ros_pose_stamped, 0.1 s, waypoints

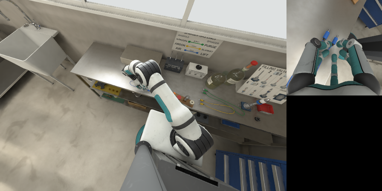R 446 347 61, 2 -65 -76, -96 20 -20, 32, tips 0 -24 147, 23 -8 147, 14 19 146, -14 19 146, -23 -7 147. Base. Camera -2 210 908, 38 13 -92, 33 -94 0
pose: {position: {x: 0.4456, y: 0.3469, z: 0.0607}, orientation: {x: 0.565, y: -0.748, z: 0.285, w: 0.201}}
gripper: {position: 0.0317}
thumb: {thumb_x: 0.0000, thumb_y: -0.0242, thumb_z: 0.1465}
index: {index_x: 0.0226, index_y: -0.0075, index_z: 0.1468}
middle: {middle_x: 0.0139, middle_y: 0.0190, middle_z: 0.1460}
ring: {ring_x: -0.0139, ring_y: 0.0193, ring_z: 0.1465}
little: {little_x: -0.0225, little_y: -0.0073, little_z: 0.1469}
base: {forward: 0.0000, left: 0.0000, turn_left: 0.000}

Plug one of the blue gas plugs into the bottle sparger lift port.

pose: {position: {x: 0.4437, y: 0.3319, z: 0.0438}, orientation: {x: 0.570, y: -0.745, z: 0.284, w: 0.200}}
gripper: {position: 0.0320}
thumb: {thumb_x: 0.0000, thumb_y: -0.0245, thumb_z: 0.1466}
index: {index_x: 0.0224, index_y: -0.0075, index_z: 0.1468}
middle: {middle_x: 0.0142, middle_y: 0.0192, middle_z: 0.1461}
ring: {ring_x: -0.0139, ring_y: 0.0190, ring_z: 0.1470}
little: {little_x: -0.0224, little_y: -0.0073, little_z: 0.1469}
base: {forward: -0.0002, left: -0.0005, turn_left: 0.000}
